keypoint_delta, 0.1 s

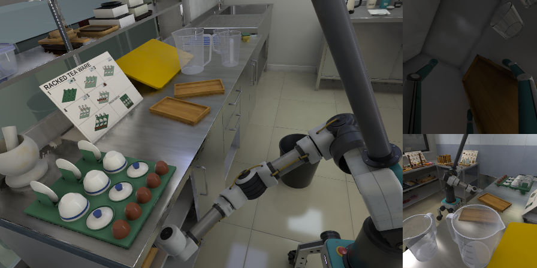R -431 872 539, -90 34 28, 32 94 -10, 175, tips 0 -97 200, 84 49 199, -83 48 200. Base. Camera 1475, -5 59 81, 100 9 0

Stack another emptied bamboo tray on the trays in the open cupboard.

R501500501t500500500i500500500m500501500 B500500500
